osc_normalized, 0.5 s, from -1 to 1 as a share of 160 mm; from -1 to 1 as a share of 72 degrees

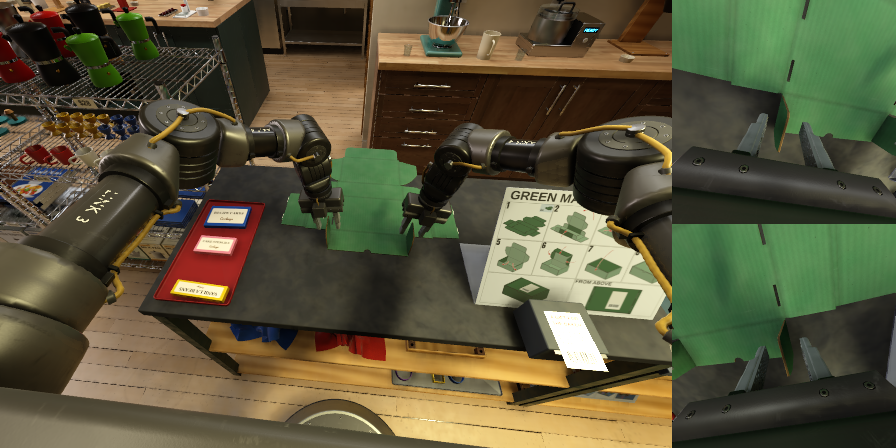R 619 -160 63, 1 16 -99, -1 -99 -16, 45. L 620 78 62, 0 -16 -99, 0 -99 16, 45. Base. Camera 128 7 655, 64 6 -77, 10 -100 0

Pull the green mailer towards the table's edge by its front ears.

[-0.002, 0.004, -0.055, -0.063, 0.004, 0.000, 0.31, -0.003, 0.004, -0.050, 0.063, -0.001, 0.000, 0.31, 0.000, 0.000, 0.000]
